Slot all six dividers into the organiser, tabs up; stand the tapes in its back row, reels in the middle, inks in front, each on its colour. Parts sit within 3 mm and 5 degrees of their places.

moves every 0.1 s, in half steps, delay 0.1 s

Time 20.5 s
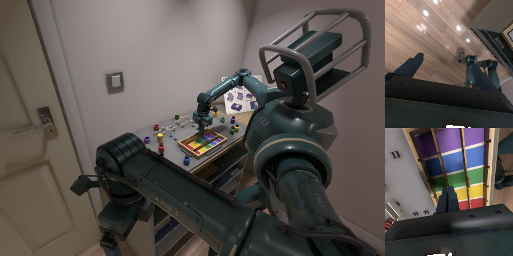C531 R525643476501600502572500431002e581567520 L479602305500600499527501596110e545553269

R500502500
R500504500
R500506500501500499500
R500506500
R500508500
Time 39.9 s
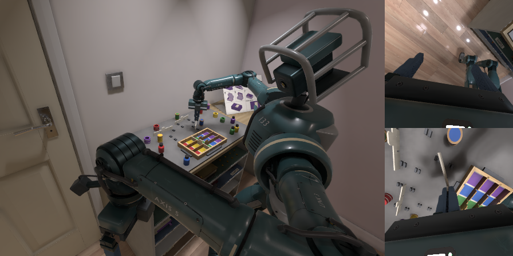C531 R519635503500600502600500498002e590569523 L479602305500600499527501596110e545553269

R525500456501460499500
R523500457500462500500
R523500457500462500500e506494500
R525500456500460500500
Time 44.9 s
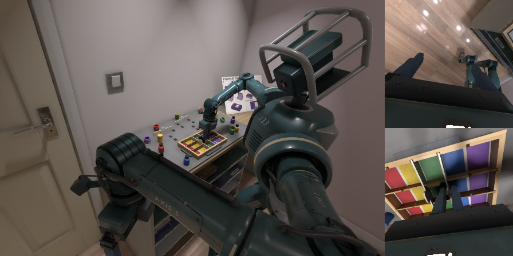C531 R534651476500600500569500572013e589573523 L479602305500600499527501596110e545553269

R500462500
R496462501500502500504
R487478504500508500500
R475494509500516500500
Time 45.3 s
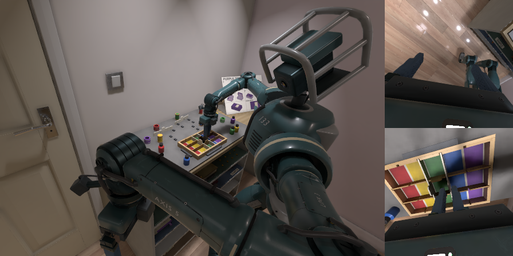C531 R533643477500600500570500571017e590572523 L479602305500600499527501596110e545553269

R463502512500526500500
R451502515500534500500
R445500517500536500500
R445500517500538500500e464492490
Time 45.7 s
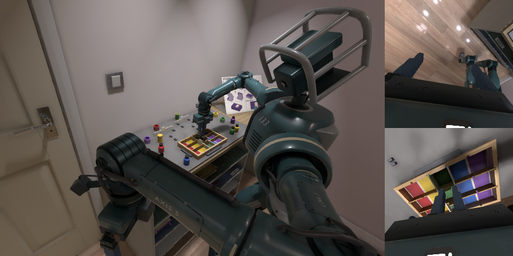C531 R524643479500600500583500555017e585571522 L479602305500600499527501596110e545553269

R445500517500538500500e461488487
R445500517501538501500e460496485
R444500518501538501500e464500487
R444500518500538500500e461496484
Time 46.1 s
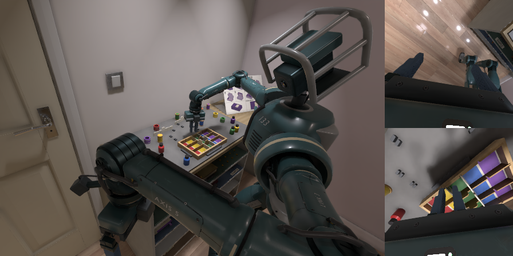C531 R511643483500600500597500526017e575569519 L479602305500600499527501596110e545553269

R445500517500538500500e464498484
R445500517501536501500
R447500516501536501500
R445498517500538500500
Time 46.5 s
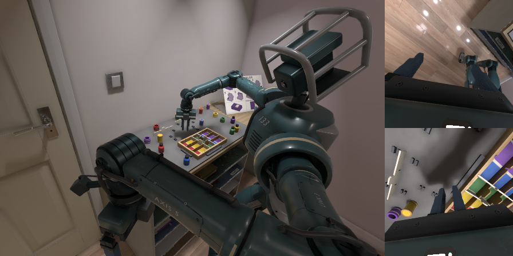C531 R500643487500600500600500501017e568569516 L479602305500600499527501596110e545553269

R445500517500538500500
R445500517501538501500
R445500517501538501500
R445498517500538500500
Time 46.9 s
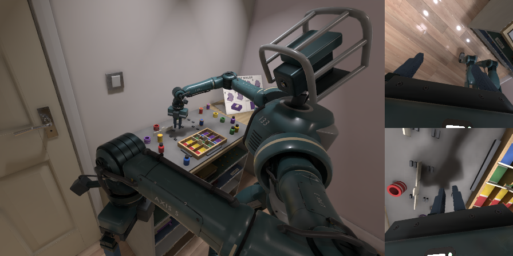C531 R488643490500600500596500472017e560571511 L479602305500600499527501596110e545553269

R445500517500536500500
R445500517501536501500
R444500518501536501500
R450500516501534501500
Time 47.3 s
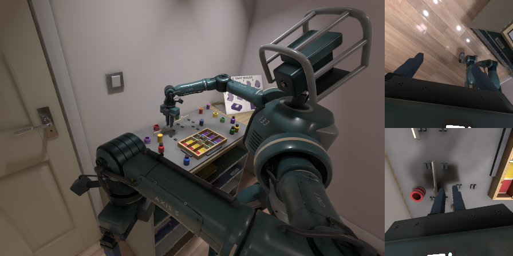C531 R476643494500600500584500446017e551573504 L479602305500600499527501596110e545553269

R457502512501530501500
R470504508501522501500
R483510505500512500500
R491510502
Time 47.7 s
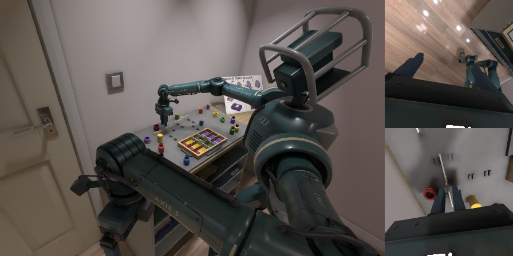C531 R468644496500600500572500431017e543576495 L479602305500600499527501596110e545553269

R497506503
R499502501501500501500
hold
hold
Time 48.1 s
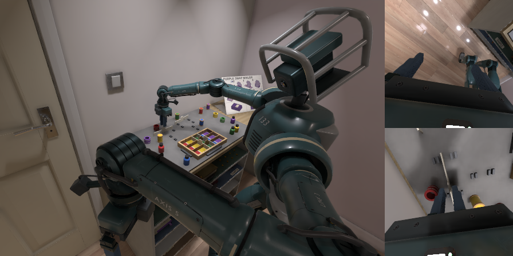C531 R467645496500600500571500430017e541577494 L479602305500600499527501596110e545553269

R500508500
R501520499
R501530499
R500532500
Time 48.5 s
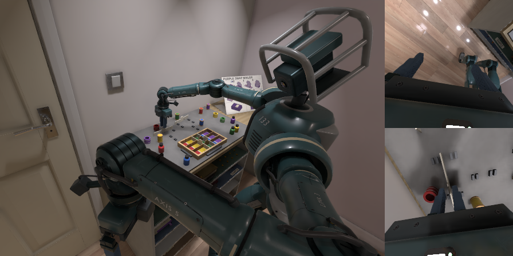C531 R468648496500600500571500430017e541578494 L479602305500600499527501596110e545553269

R499526501
R499514501
hold
hold
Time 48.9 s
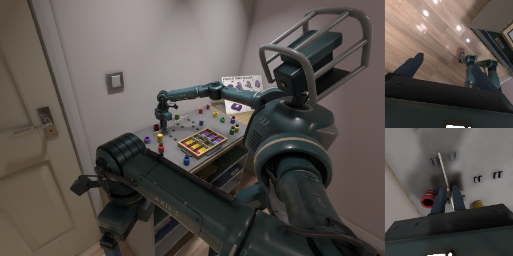C531 R467653496500600500571500430017e541581493 L479602305500600499527501596110e545553269

R500500500500500500483
hold
hold
hold
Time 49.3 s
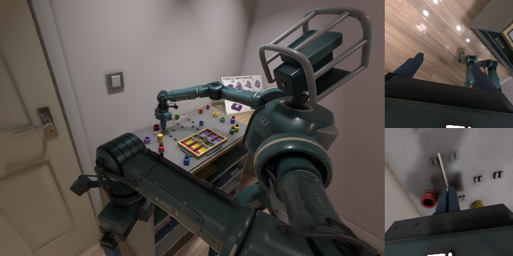C531 R467653496500600500571500430003e541581493 L479602305500600499527501596110e545553269

hold
hold
R501486499
R501470499
R503442497500498500500
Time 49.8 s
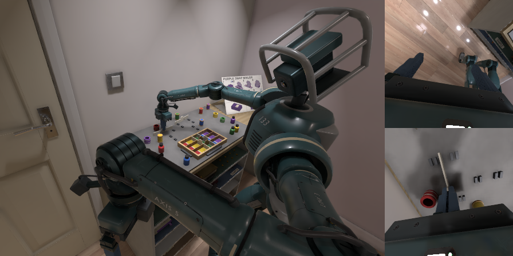C531 R467652496500600500571500430002e541580493 L479602305500600499527501596110e545553269

R506422495500494500500
R518430487500484500500e520450522
R529456479499474499500
R537480472499468499500
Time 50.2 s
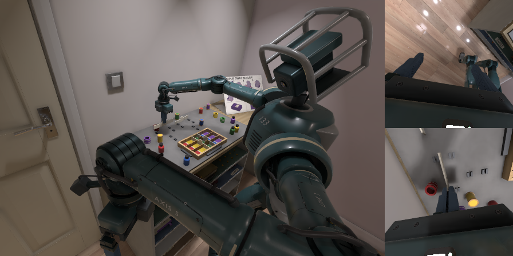C531 R469638495500600501576501435002e544572497 L479602305500600499527501596110e545553269

R541494468500462497500
R543500467501462499500
R544500468501460499500
R543500470500460500500
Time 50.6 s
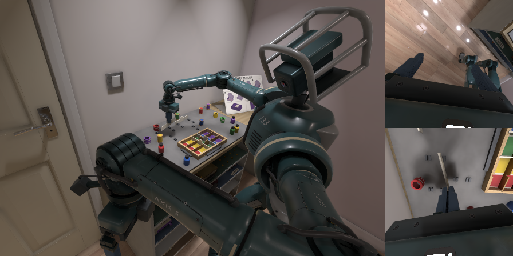C531 R478635488500600502590501457002e551568503 L479602305500600499527501596110e545553269

R541500468500462500500
R543502467500462497500
R541500468500462497500
R541500468500460500500
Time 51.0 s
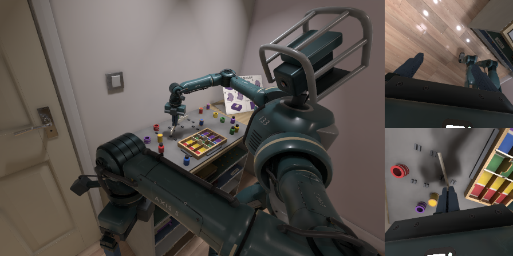C531 R487635481500600502599500485002e556566508 L479602305500600499527501596110e545553269

R541500468500460500500
R543500467501462499500
R543500467501462499500
R543500467500460500500e515492508
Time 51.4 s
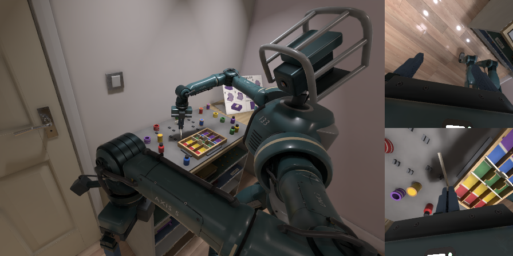C531 R496635474499600503599500515002e561566511 L479602305500600499527501596110e545553269

R543500467500460500500
R543500467500462500500
R543500467500462500500
R541500468500462500500
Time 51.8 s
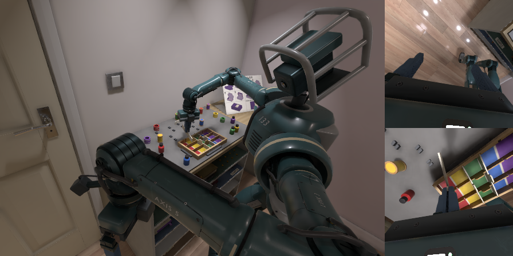C531 R506635467498600503590500544002e564565513 L479602305500600499527501596110e545553269

R540500469501462501500
R534502472500468500500
R527508479500474500500
R518526487501484499500
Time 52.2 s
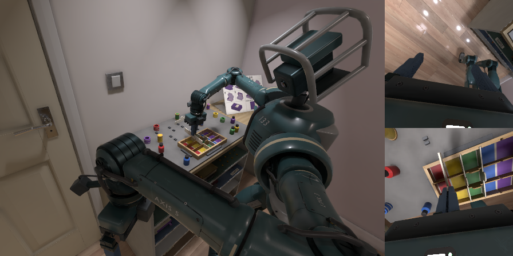C531 R514635461496600503575501566002e566565514 L479602305500600499527501596110e545553269

R509542495501492499500
R503536497e493510498
R501522499e496502498
R500508500
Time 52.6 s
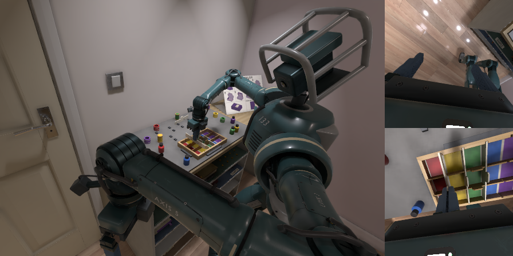C531 R517642459496600504569500573002e565567513 L479602305500600499527501596110e545553269

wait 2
R500500500
hold
R500504500
R500506500
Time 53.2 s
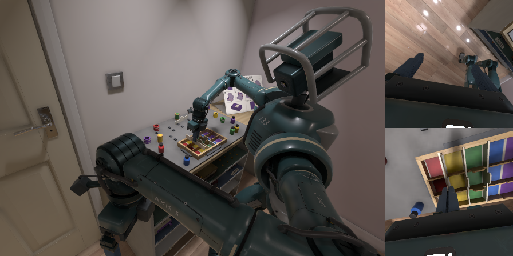C531 R517643459496600504569500572002e565567513 L479602305500600499527501596110e545553269

R500508500
R500508500
R501508499
R501506499
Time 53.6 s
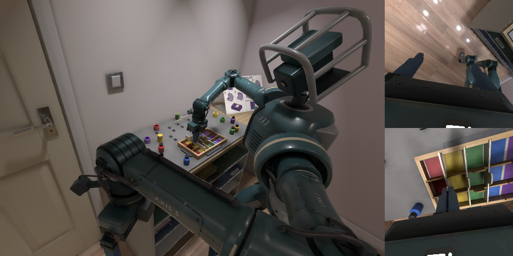C531 R517645459497600503569500572002e564568513 L479602305500600499527501596110e545553269

R501508499
R501510499499500499500
R500510500497500497500
R499510501497500497500
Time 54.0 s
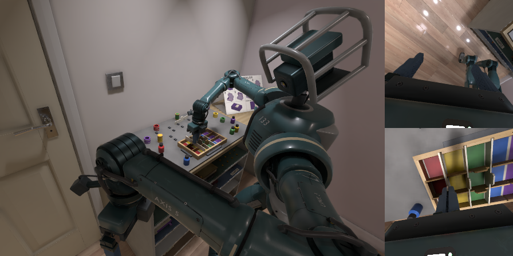C531 R517646458497600503569500572002e564569513 L479602305500600499527501596110e545553269

R499512501496500498500
R499514501496500498500
R499514501
R500514500
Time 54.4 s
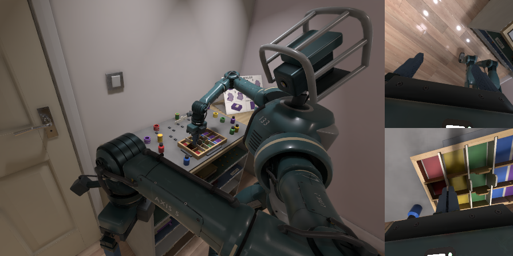C531 R517648459499600500569501572002e564570513 L479602305500600499527501596110e545553269

R500512500
R500512500
R500512500
R500508500
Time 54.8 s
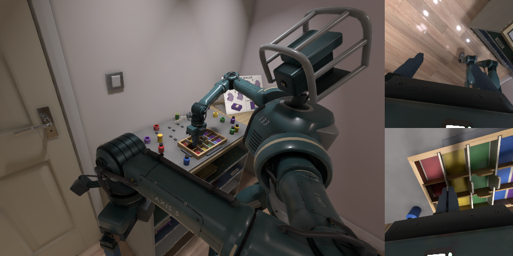C531 R517651459499600500569501573002e564571513 L479602305500600499527501596110e545553269

R500506500
hold
hold
R500500500
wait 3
R500500500500500500511
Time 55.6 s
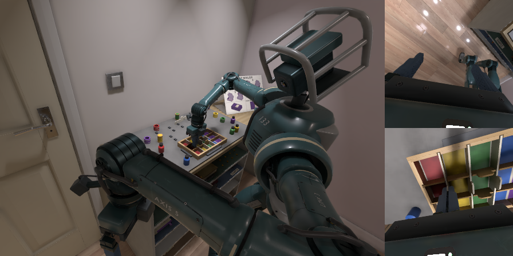C531 R517651459499600500569501573002e563572513 L479602305500600499527501596110e545553269

hold
hold
hold
R500496500
R500486500
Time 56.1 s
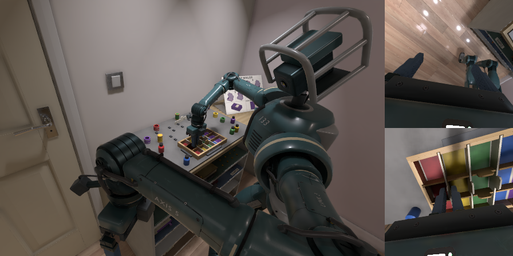C531 R517651459499600500569501573013e564572513 L479602305500600499527501596110e545553269

R499474501
R499466501
R498466504500502497504
R496480514499508499500
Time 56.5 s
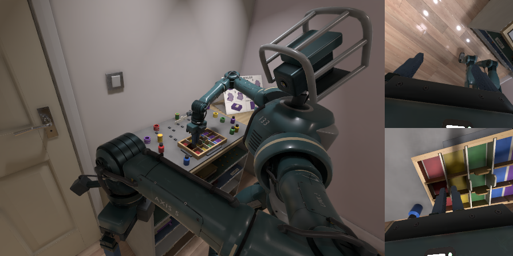C531 R517646459499600500569501572013e565570514 L479602305500600499527501596110e545553269

R493496531500516500500
R486502550500526500500
R483500564500532500500
R480500570500536500500
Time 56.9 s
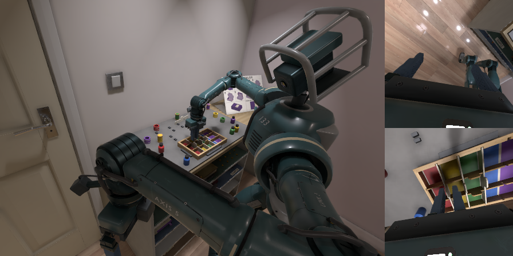C531 R515644465499600500577500564017e568569516 L479602305500600499527501596110e545553269

R479500573500538500500
R479502573501538499500e518498508
R479500573501538499500
R479500573501536501500
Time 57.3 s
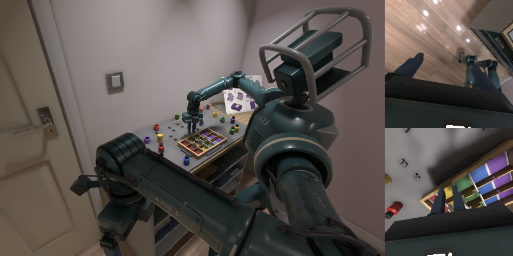C531 R510644481500600500592500540017e573570518 L479602305500600499527501596110e545553269

R481500574501538501500
R479500573500538500500
R478500571500538500500
R479500573500536500500
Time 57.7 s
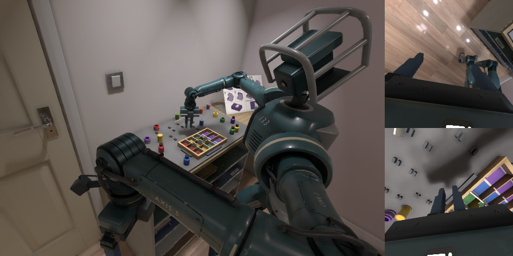C531 R506644497500600500599500512017e576571519 L479602305500600499527501596110e545553269

R479500573500536500500
R479500573501536501500
R479500573501538501500
R479498573500538500500e479500492
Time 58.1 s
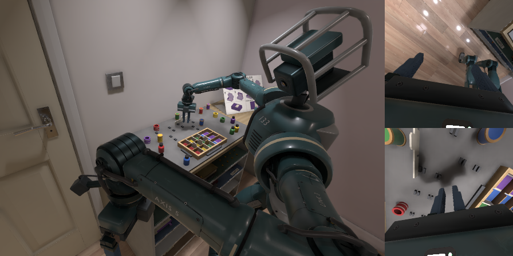C531 R501644513500600500599500485017e575572519 L479602305500600499527501596110e545553269

R479498573500538500500e474498489
R480500570503536500500
R481500566503534500500
R485500554500528500500
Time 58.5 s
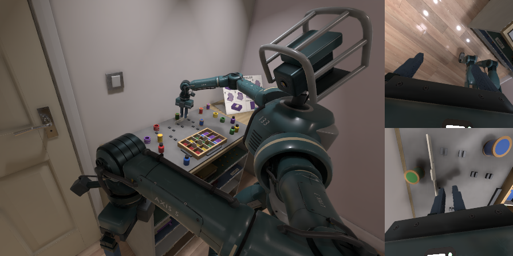C531 R497644528500600500590500457017e570573517 L479602305500600499527501596110e545553269

R488500540500520500500
R492500524501512501500
R497500511
R500500506500502500500
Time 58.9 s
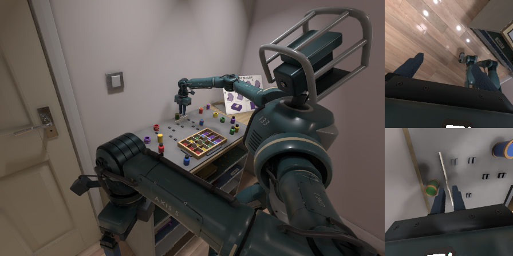C531 R494644538500600500582500443017e564575514 L479602305500600499527501596110e545553269

hold
hold
hold
R500510500
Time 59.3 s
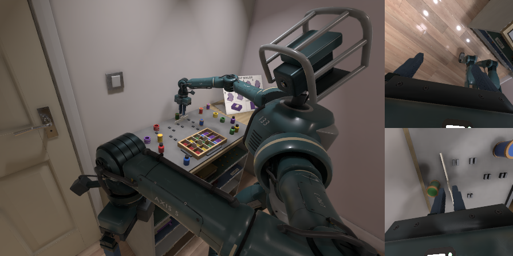C531 R494644538500600500582500442017e564575514 L479602305500600499527501596110e545553269

R500522500
R499536499
R499540499
R500530500
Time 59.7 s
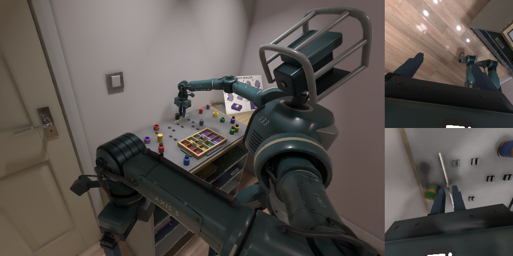C531 R494649538500600500582500442017e563577513 L479602305500600499527501596110e545553269

R500516500
hold
hold
R501500501500498500483
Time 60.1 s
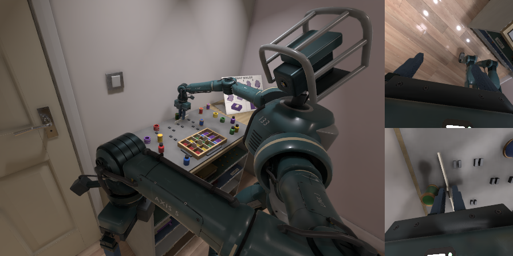C531 R494652538500600500582500442017e562579513 L479602305500600499527501596110e545553269

hold
hold
hold
hold
